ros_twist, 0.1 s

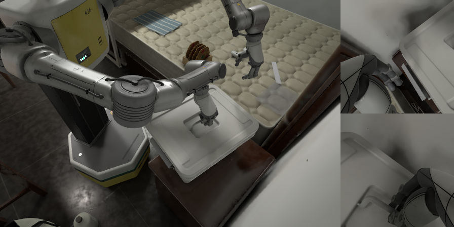R 623 36 291, -14 7 -99, 82 -55 -15, 3, tips 17 40 134, 26 58 136, 7 59 135, -11 47 60. L 702 300 388, -30 17 -94, -80 49 34, 53, tips 13 -16 134, 26 -86 135, 7 -85 135, -11 -43 71. Base. Camera 689 -494 993, -24 56 -79, 91 41 1

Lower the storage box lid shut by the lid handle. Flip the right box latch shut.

right_twist: {linear: {x: 0.012, y: 0.015, z: -0.030}, angular: {x: 0.00, y: 0.00, z: 0.00}}
right_gripper: {position: 0.000}
right_thumb: {thumb_x: 0.000, thumb_y: 0.000, thumb_z: 0.000}
right_index: {index_x: 0.000, index_y: 0.000, index_z: 0.000}
right_middle: {middle_x: 0.000, middle_y: 0.000, middle_z: 0.000}
right_ring: {ring_x: 0.000, ring_y: 0.000, ring_z: 0.000}
left_twist: {linear: {x: 0.000, y: 0.000, z: 0.000}, angular: {x: 0.00, y: 0.00, z: 0.00}}
left_gripper: {position: 0.053}
left_thumb: {thumb_x: 0.000, thumb_y: 0.000, thumb_z: 0.000}
left_index: {index_x: 0.000, index_y: 0.000, index_z: 0.000}
left_middle: {middle_x: 0.000, middle_y: 0.000, middle_z: 0.000}
left_ring: {ring_x: 0.000, ring_y: 0.000, ring_z: 0.000}
cmd_vel: {linear: {x: 0.000, y: 0.000}, angular: {z: 0.00}}
